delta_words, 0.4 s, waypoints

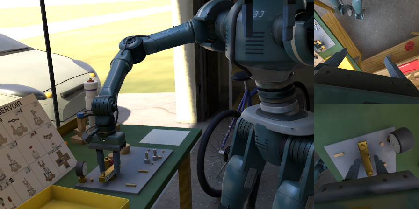R -184 532 1192, 0 100 -1, -93 0 37, 43. L 233 97 890, 0 100 0, 48 0 -88, 110. Base. Camera 579, -2 26 96, 100 6 0

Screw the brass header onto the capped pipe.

R right 0 close 42 B500500500
